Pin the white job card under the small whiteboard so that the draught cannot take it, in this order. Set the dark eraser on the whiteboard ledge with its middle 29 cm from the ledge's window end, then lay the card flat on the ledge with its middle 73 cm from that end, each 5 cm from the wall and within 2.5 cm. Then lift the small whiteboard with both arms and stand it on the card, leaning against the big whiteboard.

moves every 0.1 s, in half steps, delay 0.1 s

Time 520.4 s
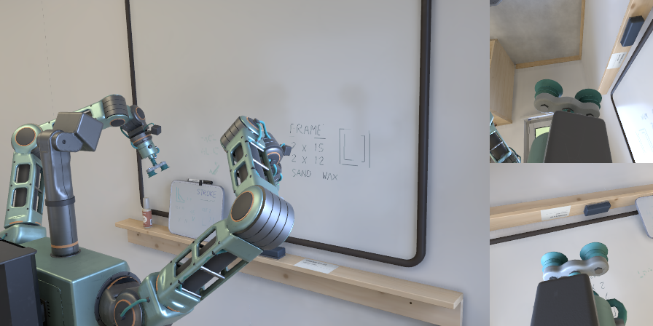C510 R514584570508583555406487533040e505564475 L430574651541591493576470558040e342545629

hold
R500494500 L500494500
R500480500e500482500 L500480500e501482498
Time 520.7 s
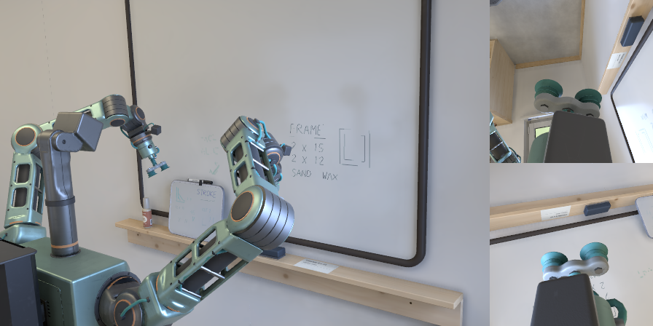C510 R514584570508583555406487533040e505564475 L430574651541591492576470558040e342545629

R498464499e500464500 L500464500e500464500
R498454499e500454500 L498454499e500454500
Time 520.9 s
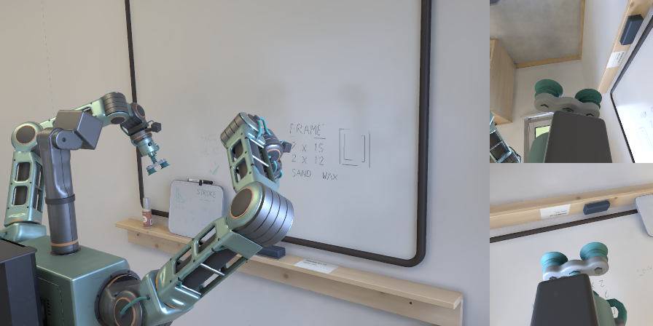C510 R514581571508583555406487533040e504562476 L430571651541591492576470558040e342543628

R498454499e500456500 L498454499e501456498
R500460500e500460500 L500460500e499460502
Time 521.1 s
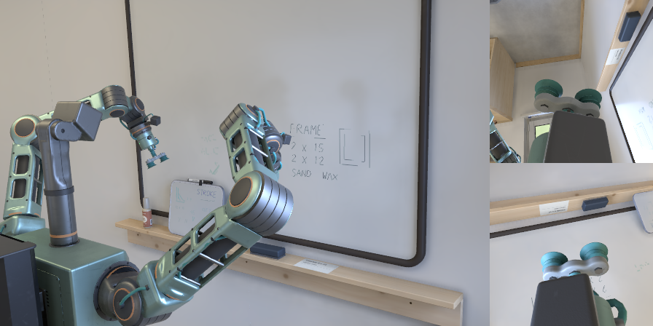C510 R514574570508583556406487533040e504555476 L429565651541591492576470558040e342536628

R502474501e504470498 L500474500e495470506
hold
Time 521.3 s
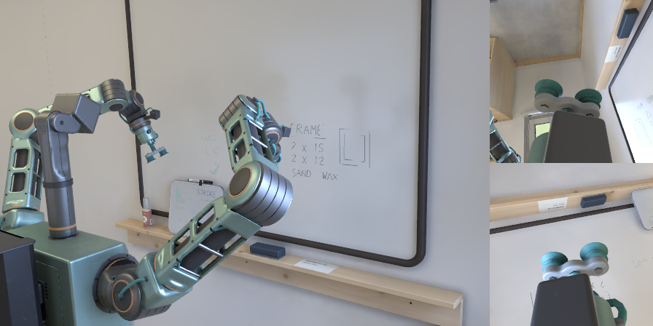C510 R514571570508583556406487533040e504553476 L430562651542591493576470558040e342534628

hold
hold
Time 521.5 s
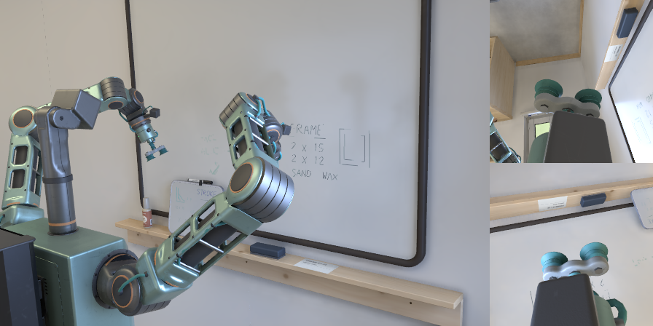C510 R514571570508583555406487533040e505551475 L429561651541591493576470558040e341532629

hold
hold
R497516526499482486500 L500500500
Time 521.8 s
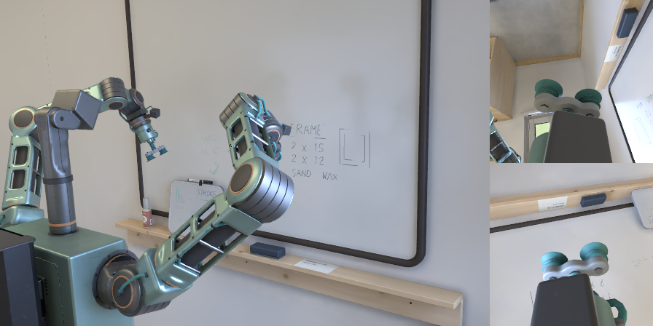C510 R514571571508583555406487533040e505551475 L430561651541591492576470558040e341532629

R495532553496464471500
R495538566492456465500
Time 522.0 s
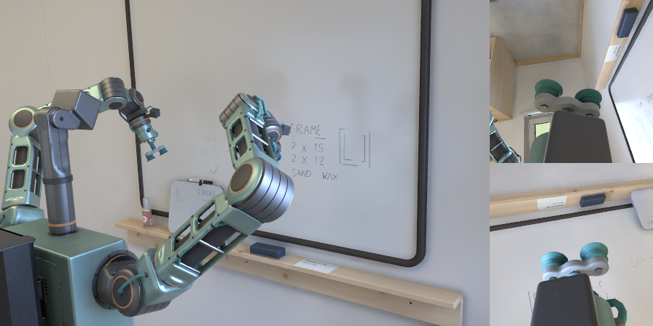C510 R514572572509583556405491528040e505551476 L429561650541591493576470558040e342532629

R495538566494454466500
R495538563494454466500e516502550
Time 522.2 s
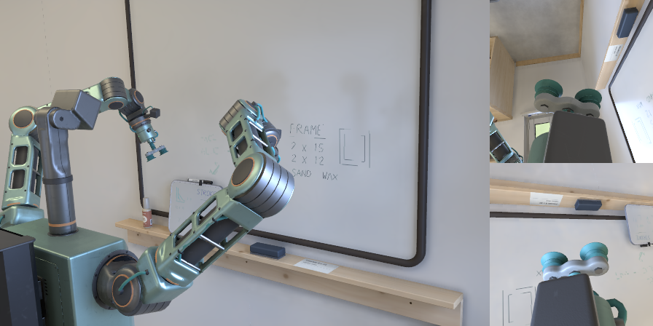C510 R513576579510583555401504512040e505549481 L430561651541591493576470558040e342532629

R497538560494456466500e518504554
R497538560494456466500
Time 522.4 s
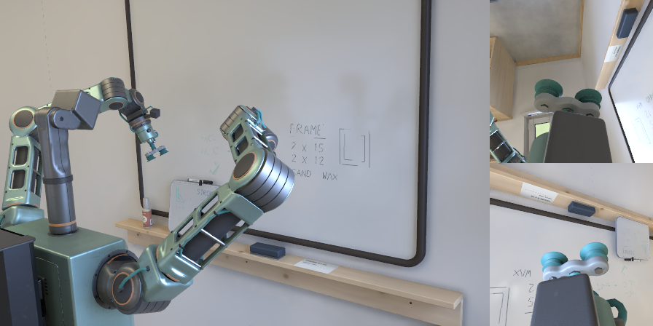C510 R513581586511583554402517495040e507549487 L429562651542591492576470558040e342532629

R496538561494456466500
R495538563494456466500
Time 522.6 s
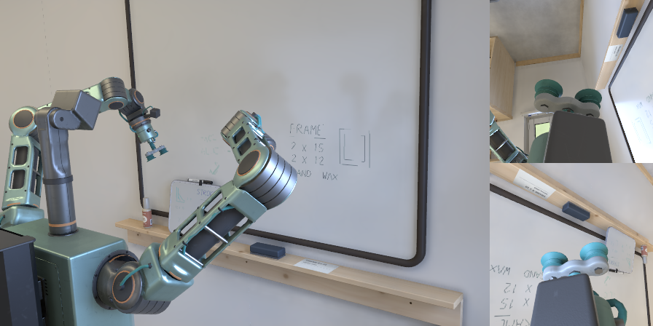C510 R513585593513583554407528478040e508548493 L430561651541591493576470558040e342532629

R495538563492456465500
R496538561491456467500
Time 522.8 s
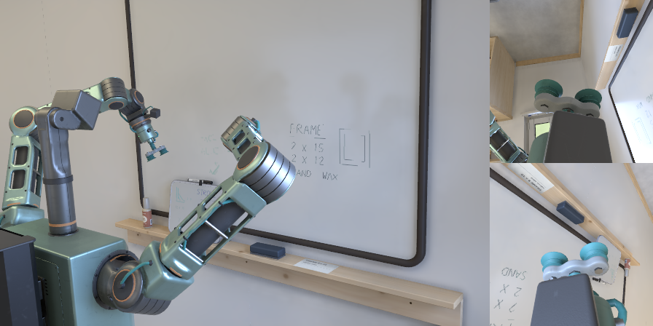C510 R512589600514583554416539462040e507547498 L430561651541591493576470558040e342532629

R496536561493456468500
R496538561491456467500
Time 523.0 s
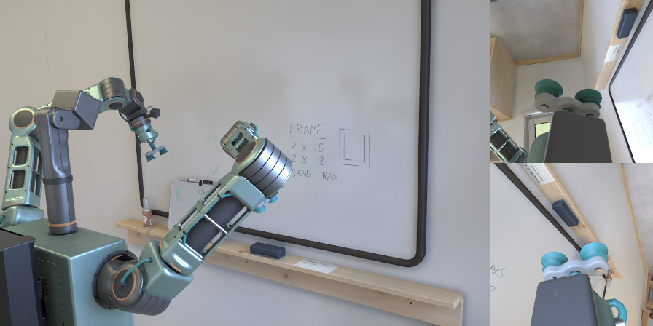C510 R512593606516583553429547448040e507546505 L429561651541591493576470558040e342532629

R496538561491456467500
R495538563491456467500
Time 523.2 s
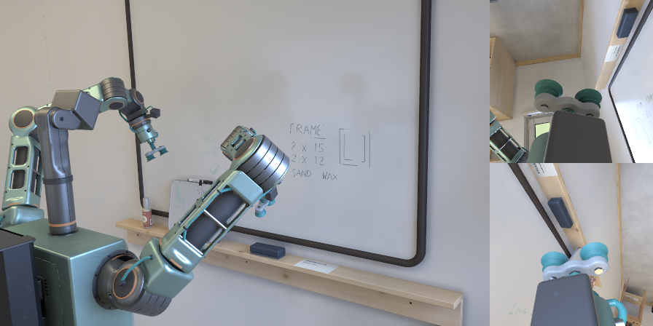C510 R511597613517583553445553435040e506545512 L430561651541591493576470558040e342532629

R496536561491456467500
R496538561488456467500
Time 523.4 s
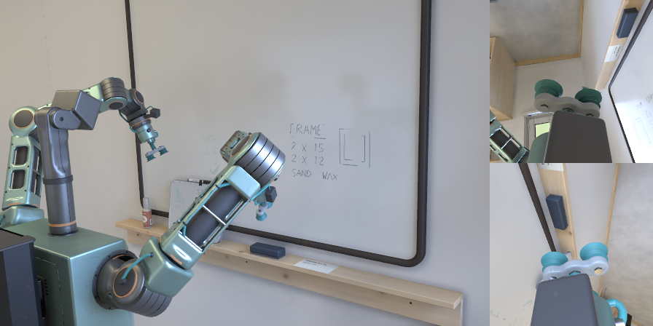C510 R511602620518583553463556426040e504545519 L430561651541591493576470558040e342532629

R496538561488456467500
R496538561490456468500
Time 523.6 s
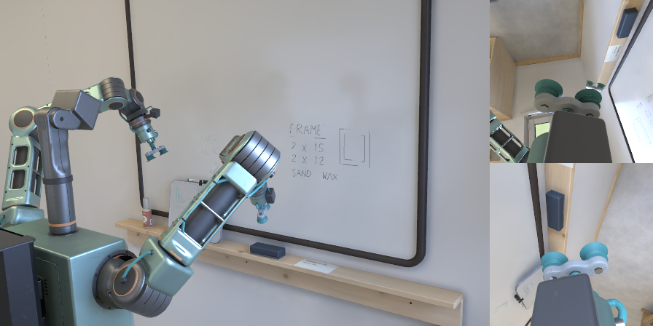C510 R510606627520583552483555419040e502545526 L430561651541591493576470558040e342532629

R494538560490456468500
R494538560488456467500
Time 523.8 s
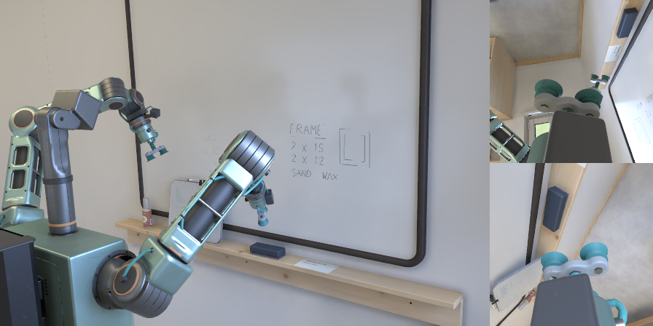C510 R510610634521583552504553415040e500546534 L430561651541591493576470558040e342532629

R496536561488456467500
R496538561488456467500
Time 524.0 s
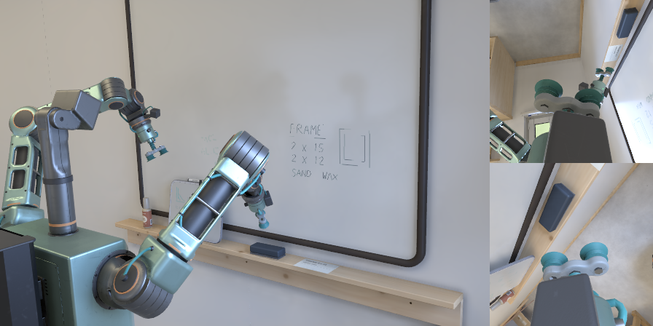C510 R510614640523583552524547415040e497547541 L430561651541591493576470558040e342532629

R496538561487456469500
R496538561485456467500
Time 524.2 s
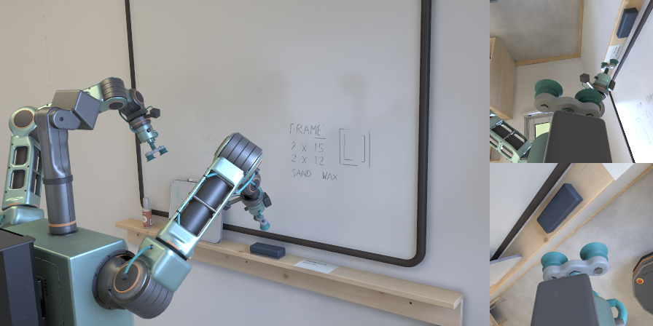C510 R509618647524582552543539418040e493549548 L430561651541591493576470558040e342532629

R496538561485456467500
R495538563485456467500
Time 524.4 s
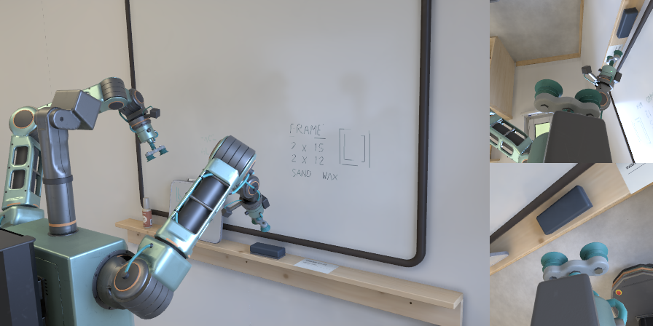C510 R509622654525582551560528425040e489551556 L430561651541591493576470558040e342532629

R494534557487460471500
R496522536492476481500
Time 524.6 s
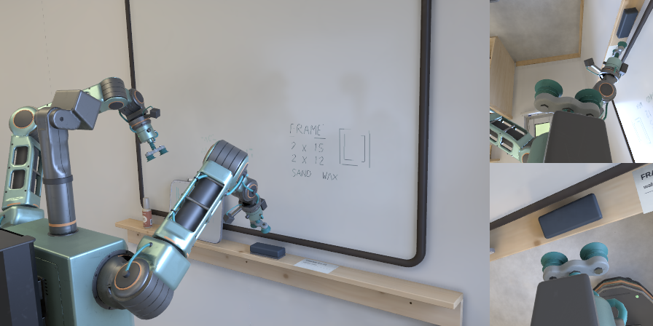C510 R508627661527582550574516435040e485555563 L430561651541591493576470558040e342532629

hold
R501498498501498498500
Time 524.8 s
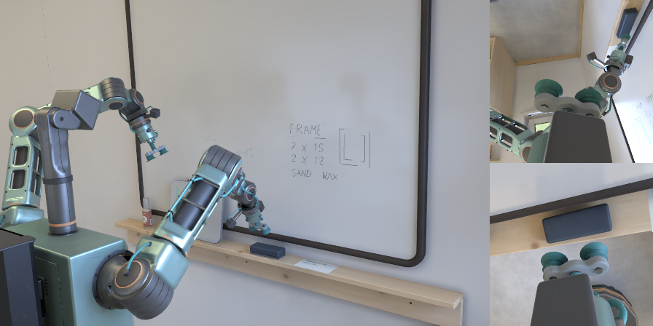C510 R508629665528582550582507443040e482558568 L429562651541591492576470558040e342532629

hold
hold
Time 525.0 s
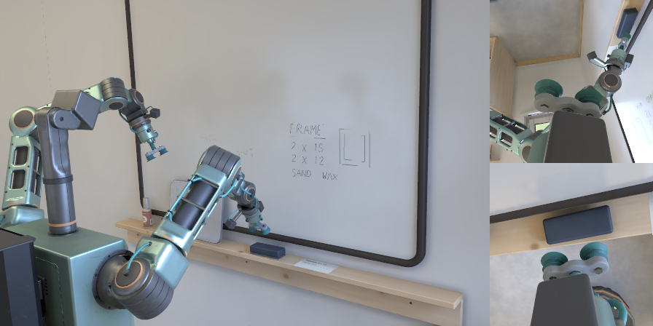C510 R508629665528582551582507443040e482558568 L429561651541591492576470558040e342532629

R508520509488502508500
R516538521477502515500
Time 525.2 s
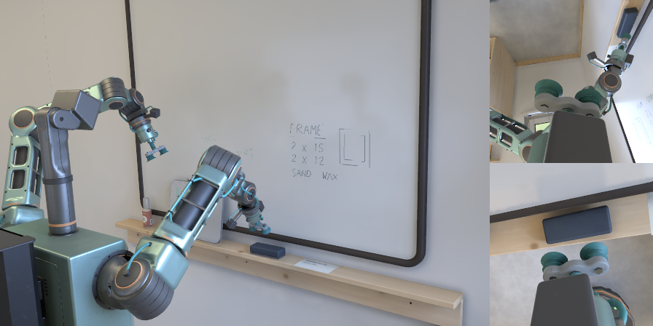C510 R508629665528582551582507444040e482558567 L430561650541591493576470558040e342532629

R521548525473500517500
R522546523473500517500
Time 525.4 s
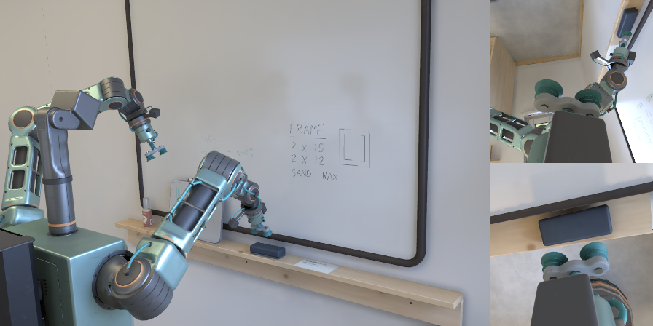C510 R510633667523587544581507442040e481563572 L429561650542591493576470558040e342532629

R519542521474500515500
R519538518477502515500
